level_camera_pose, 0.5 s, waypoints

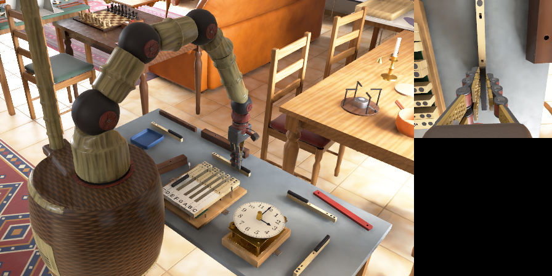R 148 1057 1445, 1 100 0, 69 0 73, 10. Base. Camera 1095, 1 54 84, 100 -2 0
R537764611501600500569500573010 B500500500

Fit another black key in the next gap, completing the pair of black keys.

R528747605501600500577499564000
